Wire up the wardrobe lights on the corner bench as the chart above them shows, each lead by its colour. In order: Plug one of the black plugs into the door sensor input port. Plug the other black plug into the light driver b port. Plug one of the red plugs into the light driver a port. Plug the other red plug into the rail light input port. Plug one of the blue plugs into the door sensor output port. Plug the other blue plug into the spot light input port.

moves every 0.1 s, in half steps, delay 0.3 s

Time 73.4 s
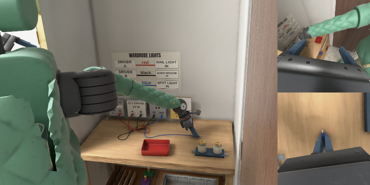C522 R570730626544590494486500401010e447615583 L387572537585549516500532405110e226526478

R502486499
R502472499
R498446501501494502500e494472505
R495428504501488502500e488450508
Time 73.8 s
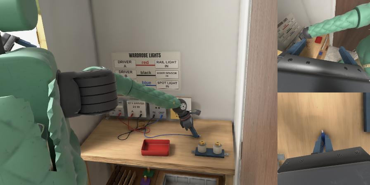C522 R569729626544590494486500401010e447615583 L387572537585549516500532405110e226526478

R485426515500474500500e484438509
R475446527500458500500
R464468538500448500500
R459484545500446500500
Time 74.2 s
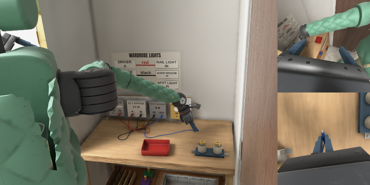C522 R569718627543590497492500400010e445607585 L387572537585549516500532405110e226525478

R455496546500444500500
R455498546500444500500e488494499
R456498544500444500500e483506497
R453500543500444500500
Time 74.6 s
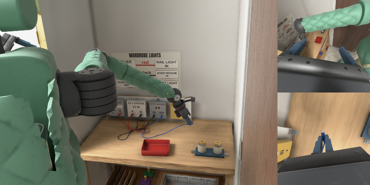C522 R561713635542590512528500404010e442593586 L387572537585549516500532405110e226526478

R454496545501444502500
R452496545501444502500
R459500545500444500500e502516499
R464506547500444500500
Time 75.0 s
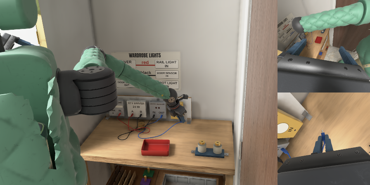C522 R551713645534590528563500422010e440589586 L387572537585549516500532405110e226525478

R482516552501446502500
R497524552501452502500
R506524539500464500500
R504514524500478500500e534532502
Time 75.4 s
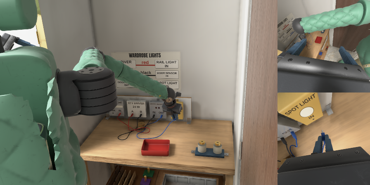C522 R542713655521590538588500453010e439590586 L387572537585549516500532405110e226525478

R503504507e522514501
Re513512501
hold
R500500496
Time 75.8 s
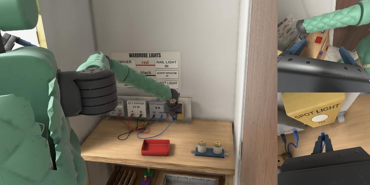C522 R542718663511590542596500474010e445597586 L387572537585550516500532405110e226525478

hold
hold
hold
R504500498
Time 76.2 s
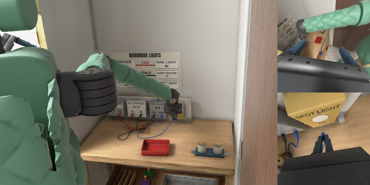C522 R542717663511590542596500474010e446597586 L387571537585549516500532405110e226526478

R503500497
hold
hold
hold
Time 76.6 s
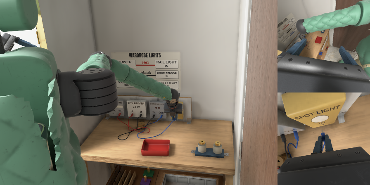C522 R542718663511590542596500474010e446597586 L387572537585549516500532405110e226526478

R503498501
R506500504
R511500504502498499500
R511498504
R509498505
